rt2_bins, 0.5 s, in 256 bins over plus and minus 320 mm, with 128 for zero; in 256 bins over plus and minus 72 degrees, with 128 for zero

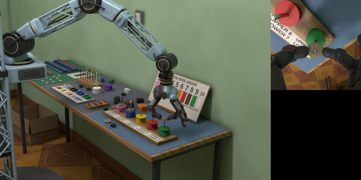R 591 -635 100, 0 0 -100, 77 -64 0, 28, tips 0 -28 158, 30 98 175, 0 23 160, -30 95 176. Base. Camera -384 -2140 821, 45 84 -31, 88 -47 1

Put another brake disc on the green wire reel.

0 128 128 117 128 128 128 233 128 128 128 128 128 128 128 128 128 128 128 128 128 128 128
